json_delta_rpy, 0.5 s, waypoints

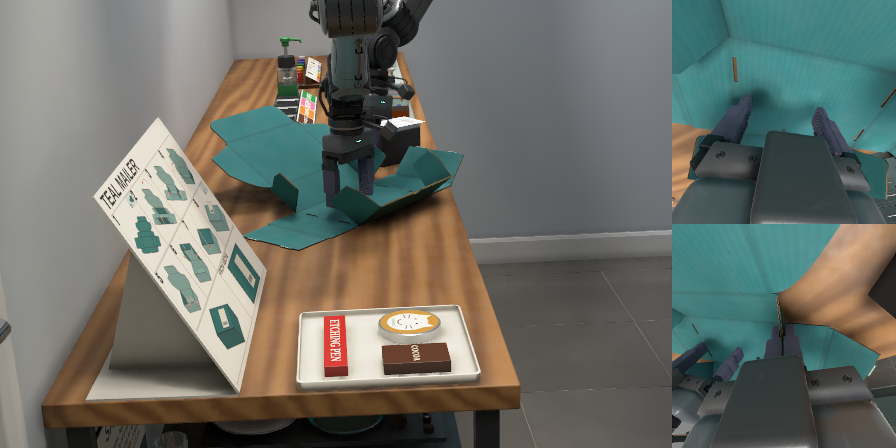R 84 -195 61, 9 22 -97, -34 -91 -24, 6. L 89 -10 30, 0 0 -100, -49 -87 0, 88. Base. Camera -267 1850 607, 19 -93 -32, -98 -19 -5

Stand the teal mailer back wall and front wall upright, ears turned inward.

{"right": {"position": {"x": 61.3, "y": 50.9, "z": 0.6}, "rotation": {"roll": -0.3, "pitch": 0.0, "yaw": 20.1}, "grip": 0.00}, "left": {"position": {"x": -3.0, "y": 40.6, "z": -3.4}, "rotation": {"roll": 0.0, "pitch": 0.1, "yaw": 20.6}}, "base": {"forward": 0.1, "left": -0.1, "turn_left": 0.0}}
